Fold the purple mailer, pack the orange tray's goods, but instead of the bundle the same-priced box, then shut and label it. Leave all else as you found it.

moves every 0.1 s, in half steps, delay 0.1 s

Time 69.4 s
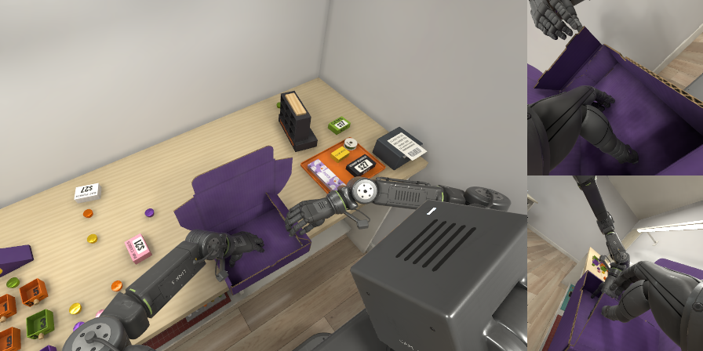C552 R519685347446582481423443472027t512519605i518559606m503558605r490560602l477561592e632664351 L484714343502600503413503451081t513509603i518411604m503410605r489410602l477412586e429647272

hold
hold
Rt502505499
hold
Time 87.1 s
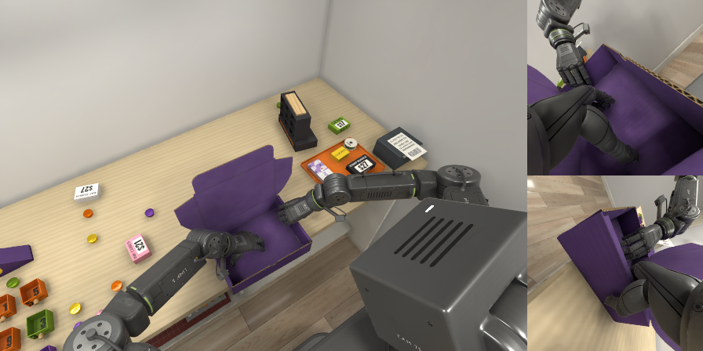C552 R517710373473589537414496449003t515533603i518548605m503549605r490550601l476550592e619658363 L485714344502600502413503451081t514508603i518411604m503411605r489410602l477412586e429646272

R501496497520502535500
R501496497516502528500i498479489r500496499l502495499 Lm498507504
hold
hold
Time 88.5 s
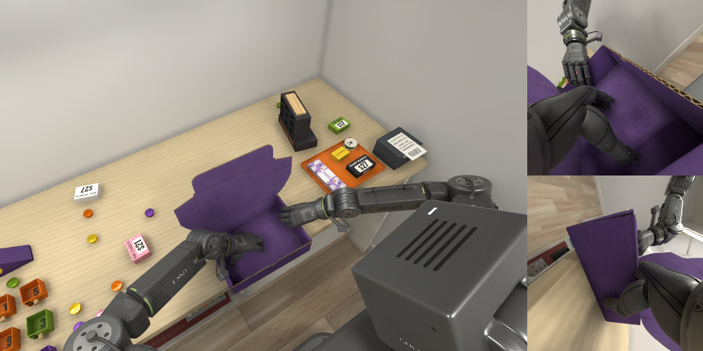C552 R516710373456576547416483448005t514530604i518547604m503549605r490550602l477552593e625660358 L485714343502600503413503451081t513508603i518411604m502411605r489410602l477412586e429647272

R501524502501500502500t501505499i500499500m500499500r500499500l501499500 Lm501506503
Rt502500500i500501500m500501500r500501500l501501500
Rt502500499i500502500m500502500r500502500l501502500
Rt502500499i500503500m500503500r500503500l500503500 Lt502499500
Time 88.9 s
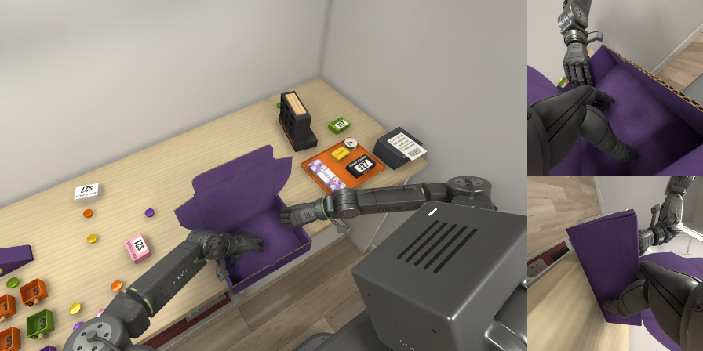C552 R516711372456576547416483449009t513527605i518547605m503549605r490550602l477552593e625661358 L484714343501600503413502451081t513507603i518411604m502410605r489410602l477412586e429646272

Rt501500499i500503500m500503500r500503500l500503500 Lm501507503
Rt501499499i500503500m500503500r500504500l500504500 Lt502499500m502507503
Rt502499499r500502500
hold
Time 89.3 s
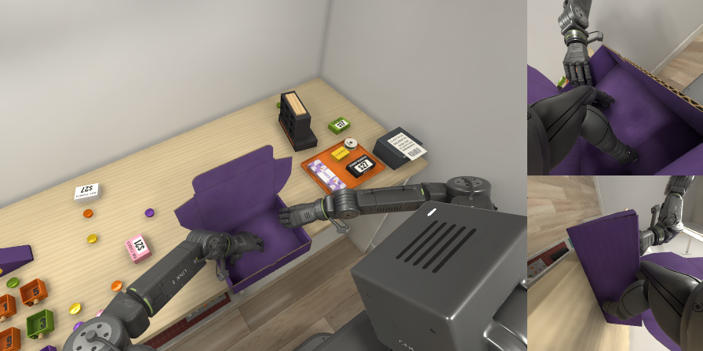C552 R516711372455576547416483449014t514525604i518551604m503553605r490555602l477556593e625661358 L484714343501600503413502451081t513507603i518411604m503410605r489410602l477412586e429646272

Rm500501500
hold
Rt500500501
hold
hold
Lm502508502
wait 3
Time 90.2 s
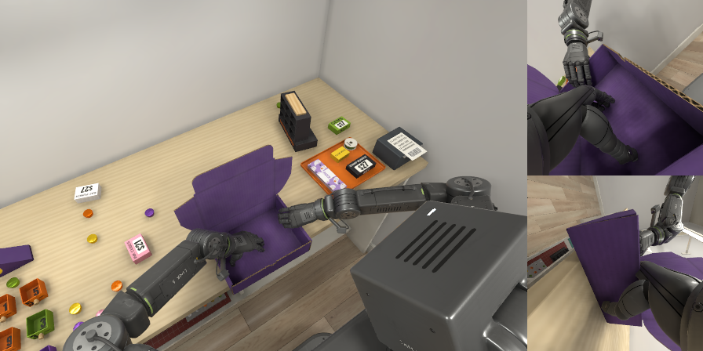C552 R516711372455576547416483449016t516524604i518551605m503554605r490555602l477557593e625661358 L484714343501600502413502451081t513507603i518411604m503410605r489410602l477412586e429646273

hold
Lm502509504
hold
hold
hold
hold
hold
hold
Lm502510504
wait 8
Lm502511504
hold
hold
hold
hold
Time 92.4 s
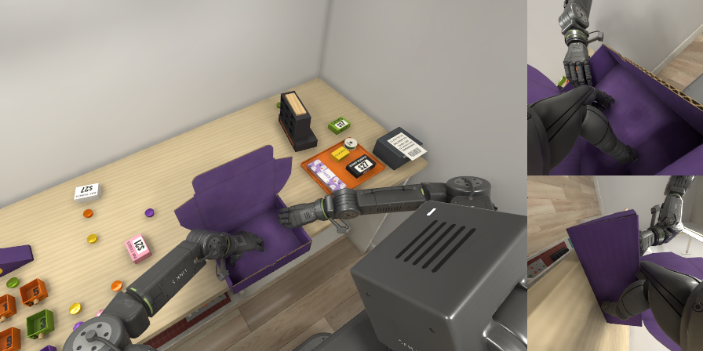C552 R516711372455576547416483449016t516524604i518551605m503554605r490555602l477557593e625661358 L484714343501600503413502451081t514508603i518411604m503410605r489410602l477412586e429646272

hold
Lm502511503
hold
hold
hold
hold
hold
hold
hold
hold
hold
hold
hold
Lm502512503
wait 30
Lm503513504
hold
hold
hold
Lm502513503
hold
hold
hold
hold
hold
hold
hold
Lt501498500
hold
hold
Lt500498501
hold
hold
Lm501513503
Rt499500500i500501500l500501499
Rt498500500i500502500
Ri500502501l500500499
Rt498500500l500499500
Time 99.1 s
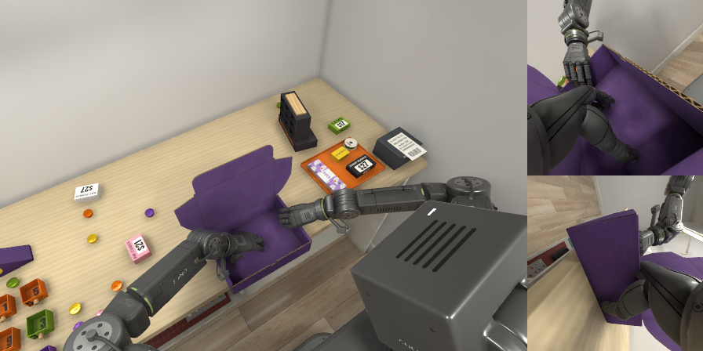C552 R516711372455576547416483449016t514525604i518553605m503554605r490555602l477558592e625661358 L485714344501600502413502451081t513508603i518411604m503410605r489410602l477412586e429646273

Lm502512504
hold
Ri499501500
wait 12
Lm503513503
hold
hold
hold
Lm502512503
Lt500498500
hold
hold
hold
hold
hold
hold
hold
hold
Lm502513504
hold
hold
hold
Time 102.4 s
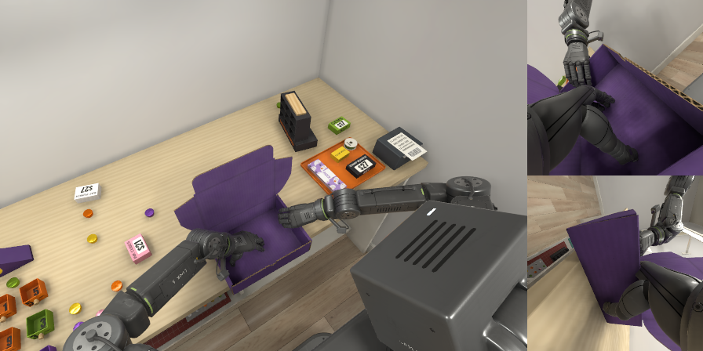C552 R516711372455576547416483449017t513525604i517555605m503554605r490555602l477557592e625661358 L484714343501600503413502450081t514508603i518411604m503410605r489410602l477412586e429646272

hold
hold
hold
hold
hold
hold
hold
hold
Lm502514503
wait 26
Lt499498500
hold
hold
hold
hold
hold
hold
hold
R507506500t500503500i500495500m500496500r500496500l500495500 L498518494t499489503i500504501m501510501r500504500l500503502
R508496497503500498500t500504500i500494500 L500502496i500510501m500512500r500510500l500507504
R508492497504500488500i500494500m500495500r500495500l500494500 L500474496t499490502m500513501r500511500l500508504
R505492497506502475500i500494500m500495500r500495500l500494500 L501440497m501514501r500504500l500503502
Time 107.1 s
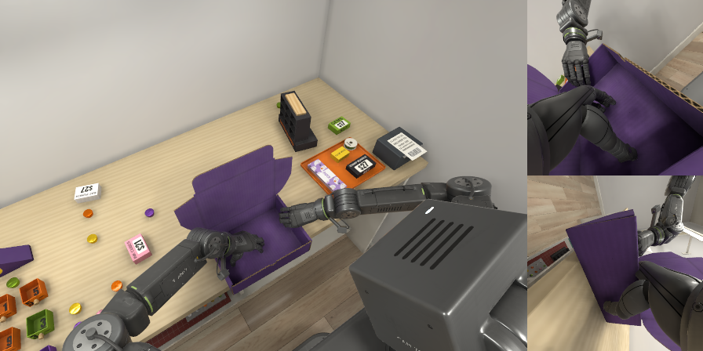C552 R516710372456576547416483449011t513527604i517550606m503550605r490551602l477553592e625661358 L484714343500600501413500451078t513504604i518417605m503411604r490417603l477417588e429646273

R504492495507502470500t500498500i500494500m500495500r500495500l500499500 L503408498i500505500m500506501r500504500l500503501
R501494494506502472500i500493500m501495500r500495500 L511388498499498503500t500494501i500505501m500501500l500503501
R502496496504500481500t500503500i500497499m501499500r500494500l500499500 L526386500498484501500t501475498i499514500m500506499l500502501
Rt500510498i500497498m500499499r500494500l500499500 L543392504500472500500t501495500i500503500m500502500
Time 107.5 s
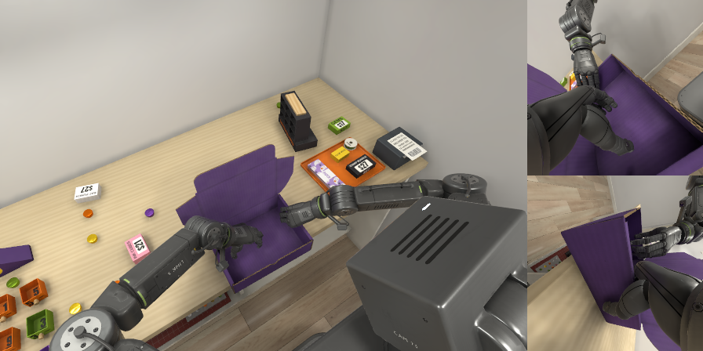C552 R517709372468580550414497449008t513524605i517545606m503546606r489546602l477551592e623661359 L485700343498600499413498450059t512495605i518425606m503422605r490423603l477424591e428640272

R504502502t501517495i500496497m500498498 L546416506500468500500t500508499i500496499
R505502504t501519493i500495497r500497499l500498499 L550440504501476497500e508438521
R507500507t501517494r501496498 L560462497500488496500i500496500e533370545
R505500508500502500500t501517495i499491497m500496499r501495498 L535470499499486498500t500503500e569292553
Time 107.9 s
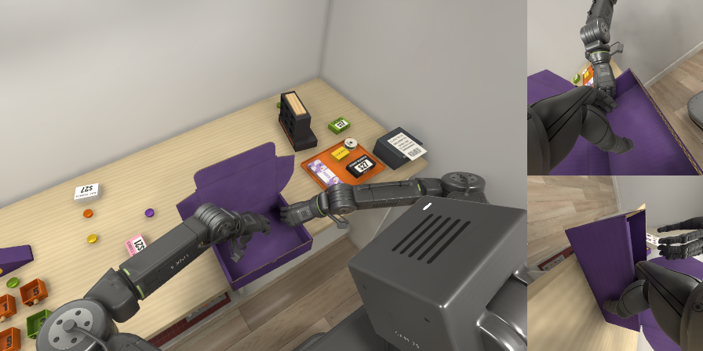C552 R517709373470581551414500449005t513528604i518545606m503545605r489544603l477548592e622660360 L492687344499600499422498438060t512496605i518424605m503424605r490423603l477422591e428630274

R506500510i499489496r501495498 L514474500499482503500e584288546
R510500515t500515495r501496498 L497470507500476504500e588326530
R519498530r501496498 L505468504502476503500e584372520
R528500548500502500500 L513472501501480502500e579402521
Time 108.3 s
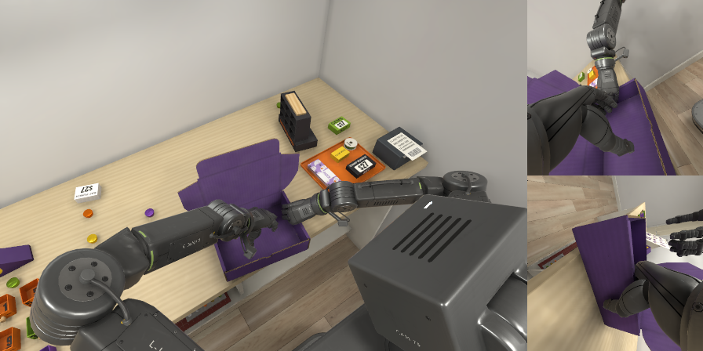C552 R518709375470581551414500449004t514528605i518545606m503545605r489543603l477547591e623659360 L496683345499600498427498432062t512498605i518423605m503424605r490423603l477422591e439601281

R537500569 L512480500e559436515
R544498581500504500500 Le533468510
R546498587
R546498587500504500500
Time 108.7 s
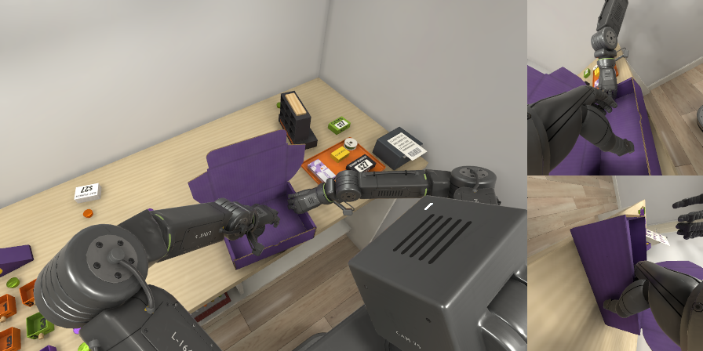C552 R524709386471581551413500450005t514528605i518545606m503545605r489543603l477547591e626655361 L498680345498600499432498427062t512498605i518423605m503424605r490423603l477422591e449588283

R544498584
R541498576500504500500 L501500497
R534498561
R525498546t499511497i499493498m500497499r500497499
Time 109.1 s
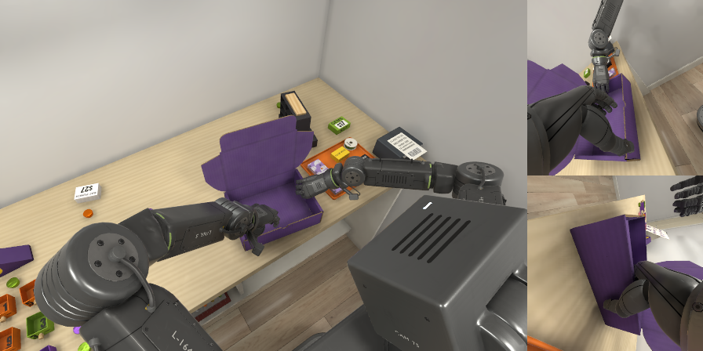C552 R531709399472581551413500451005t514528605i518545606m503545605r489543603l477547591e628652360 L498680345498600499432498427062t512498605i518423605m503424605r490423603l477422591e450587284

R514498526t500503499i500498499m500499499r500499500
Rt500499500i500501500m500501500r500501500l500501500
Rt500499500m500502500r500502500l500502500
Rt500499500i500502500m500502500r500502500l500503500
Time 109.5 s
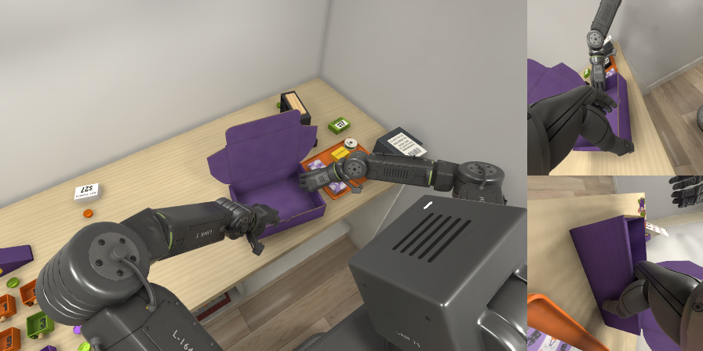C552 R534709404472581551412500452008t514526605i518547606m503545605r489544603l477548591e628651360 L498680345498600499432498427062t512498605i518423605m503424605r490423603l477422591e450587284

Rt500498500i500502500m500503500r500503500l500503500
Rt500494499i500508499m500508500r501508499l500506500
Rt499491499i500512499m500512500r500515500l500509501
Rt499495500i500510499r500512499l500509501
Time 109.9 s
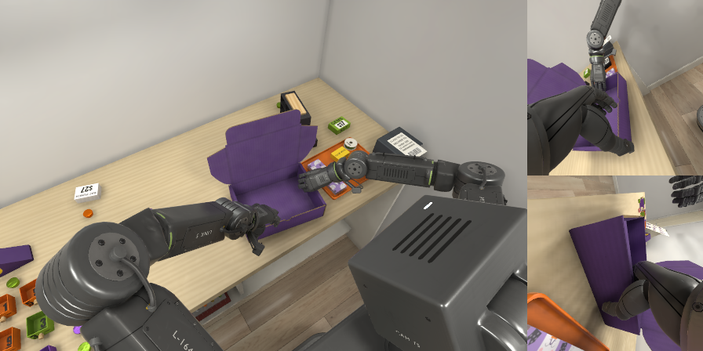C552 R534709404472581551412500452017t514522604i518552606m503551605r489550602l477553591e628651360 L498680345498600499432498427062t512498605i518423605m503424605r490423603l477422591e450587284

Rt499499500i500505500l500506500
hold
hold
hold
hold
